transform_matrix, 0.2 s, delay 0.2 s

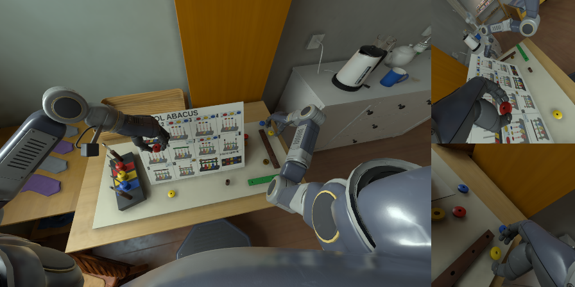R 524 -395 49, 0 0 -100, 97 24 0, 46, tips 15 16 124, 24 77 126, 6 78 126, -10 40 66, -21 39 59. L 398 122 253, 0 -1 -100, -14 99 -1, 22, tips 15 -29 124, 24 -65 125, 6 -66 125, -10 -42 56, -22 -42 51. Base. Head -11 57. Camera 102 -14 689, 53 -11 -84, -20 -98 0
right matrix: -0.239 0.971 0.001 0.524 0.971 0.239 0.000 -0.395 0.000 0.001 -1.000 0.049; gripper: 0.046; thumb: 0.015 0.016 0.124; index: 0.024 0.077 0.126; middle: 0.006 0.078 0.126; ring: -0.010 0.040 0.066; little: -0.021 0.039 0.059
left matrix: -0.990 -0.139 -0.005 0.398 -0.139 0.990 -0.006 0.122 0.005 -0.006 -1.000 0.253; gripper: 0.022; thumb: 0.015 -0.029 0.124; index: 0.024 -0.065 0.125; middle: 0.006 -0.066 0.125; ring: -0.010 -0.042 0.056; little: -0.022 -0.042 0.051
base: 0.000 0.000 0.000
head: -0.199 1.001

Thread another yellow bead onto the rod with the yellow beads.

right thumb: 0.015 0.017 0.124; index: 0.024 0.078 0.126; ring: -0.010 0.040 0.065
left matrix: -0.999 0.039 0.003 0.425 0.039 0.999 0.002 0.218 -0.003 0.002 -1.000 0.236; gripper: 0.007; thumb: 0.016 -0.043 0.120; index: 0.023 -0.058 0.123; middle: 0.006 -0.059 0.123; ring: -0.011 -0.043 0.056; little: -0.021 -0.041 0.051
head: -0.202 1.001
